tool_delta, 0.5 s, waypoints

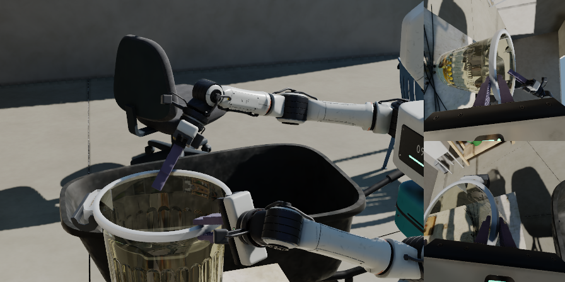R -136 659 1313, -48 78 -41, -5 44 90, 22. L -23 632 1057, -53 43 72, -26 -90 34, 21. Camera 998, 0 38 92, 100 1 0

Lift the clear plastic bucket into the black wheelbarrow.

R529501404501501501478 L457586483500500501479
